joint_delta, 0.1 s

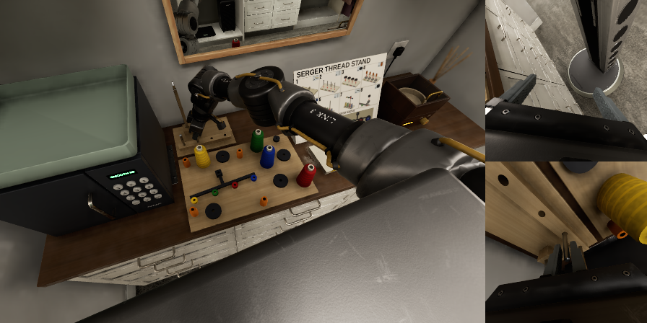R joints 76 -3 -109 28 -49 16 71, 698 -53 973, 18 29 -94, -85 52 0, 17. L joints -32 39 -7 125 -72 -20 134, 123 201 909, -9 -66 -75, -57 65 -51, 110. Torso joints 938. Base. Head -22 57. Camera 115 -26 1620, 50 -20 -84, -37 -93 0

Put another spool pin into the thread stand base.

R500499498497500503498483 B500500500 E501500
